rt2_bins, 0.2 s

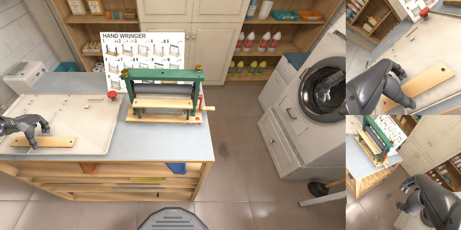R 334 -397 1162, 0 0 -100, 94 34 0, 33, tips 15 23 125, 24 70 126, 6 71 126, -10 40 66, -21 39 60. L 424 543 883, -2 4 -100, -100 -1 2, 62, tips 15 14 122, 21 -63 126, 4 -63 125, -9 -33 67, -20 -34 60. Base. Head 0 50. Camera 70 0 1438, 64 0 -77, 0 -100 0

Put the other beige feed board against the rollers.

0 128 128 128 128 128 128 167 128 128 128 128 128 128 128 128 128 128 128 128 128 128 128 130 128 115 128 128 128 90 128 128 128 128 128 128 128 128 128 128 128 128 128 128 128 128 128 128 128 128
